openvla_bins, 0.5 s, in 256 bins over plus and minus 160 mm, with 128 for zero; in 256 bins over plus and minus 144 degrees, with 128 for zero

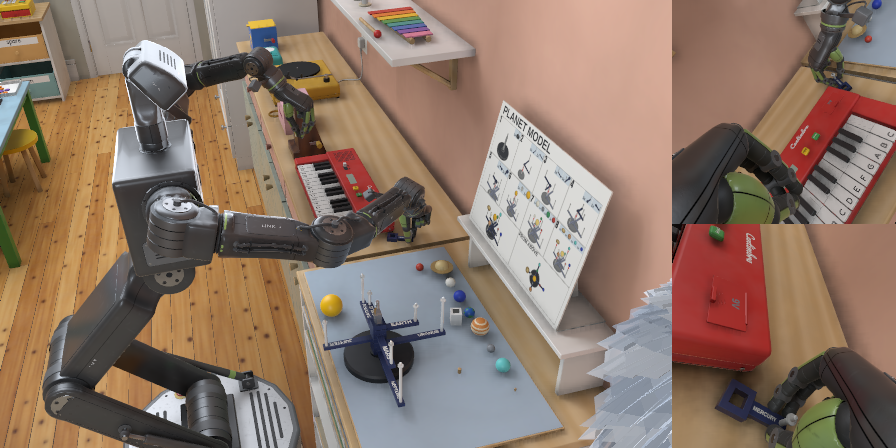R 197 32 1785, 5 84 55, 27 -54 80, 10, tips 15 34 124, 24 58 125, 6 60 124, -10 40 60, -21 39 54. L -99 -255 1850, 5 84 54, -98 -6 19, 0, tips 15 -43 124, 24 -51 125, 5 -51 125, -10 -41 61, -22 -40 55. Base. Camera 1802, -5 -84 -54

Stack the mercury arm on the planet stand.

143 128 126 128 132 130 0 128 128 128 128 128 128 128 128 128 128 129 127 128 129 127 128 128 128 128 128 128 1 128 128 128 128 128 128 128 128 128 128 128 128 128 128 128 128 128 128
